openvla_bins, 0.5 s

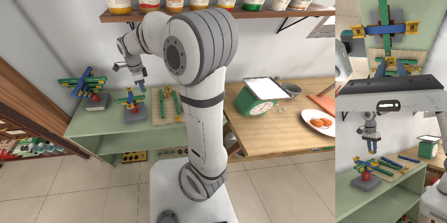R -140 -132 630, 9 59 80, -26 -76 59, 29. Base. Camera 610, 0 -62 -78

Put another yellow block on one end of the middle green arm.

126 134 126 128 130 130 1 128 128 128
